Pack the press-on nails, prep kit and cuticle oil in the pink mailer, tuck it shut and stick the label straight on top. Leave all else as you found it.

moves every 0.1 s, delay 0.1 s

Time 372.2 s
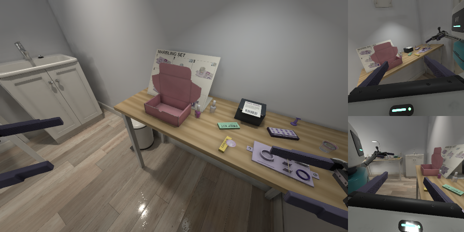C539 R560567288410507543543519588128e600594195 L427556300589507544544510411128e386591209 E497539

hold
Re494507506
Re485518516
Re480524523
Re479523526
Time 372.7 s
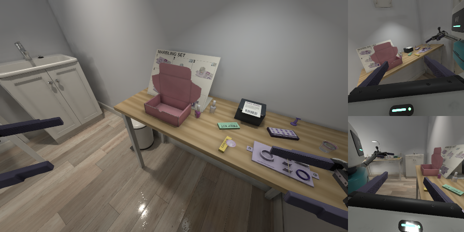C539 R560567288410507543543519588128e594601201 L427556300589507544544510411128e386591209 E497539

Re478521529
Re478519531
Re479516532
Re480513532
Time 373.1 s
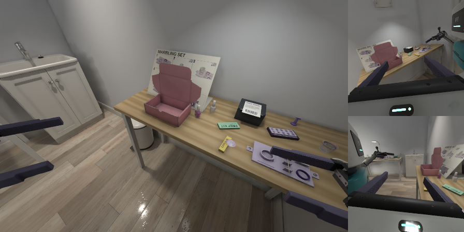C539 R560567288410507543543519588128e587607211 L427556300589507544544510411128e386591209 E497539

hold
hold
Re500501503
hold
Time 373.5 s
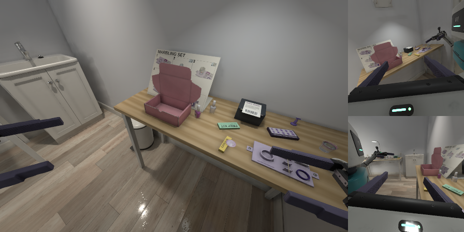C538 R560567288410507543543519588128e581611219 L427556300589507544544510411128e386591209 E497539

hold
R500499500 L500499500
R500495500e500495500 L500495500e500495500
R500487500e500487500 L500487500e500487500
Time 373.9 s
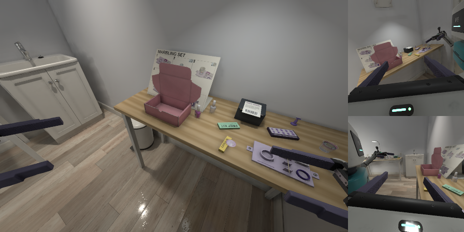C539 R560566288410507543543519588128e581611220 L427556300589507544544510411128e386591209 E497539

R500480500e501481500 L500480500e500480500
R500475500e503478501 L500475500e498478501
R500476500e502479501 L500476500e499478501
R500479500e500479500 L500479500e500479500
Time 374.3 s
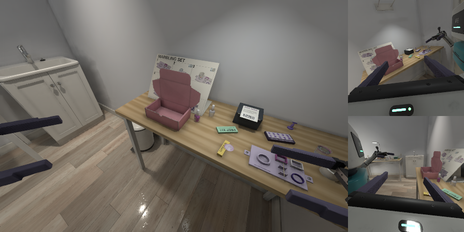C539 R560565288410507543543519588128e582611220 L427554300589507544544510411128e385590210 E497539

R500480500e499480499 L500480500e501480500
R500484500e496480498 L500484500e502482498
R500492500e495487498 L500492500e503488498
hold
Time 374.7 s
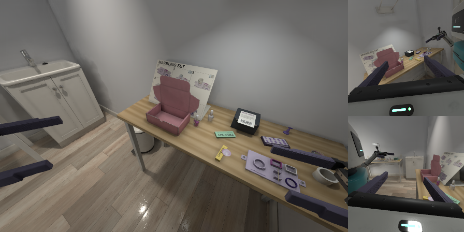C538 R560566288410507543543519588128e582612220 L427556300589507544544510411128e385592209 E497539

hold
hold
hold
hold
B498500506
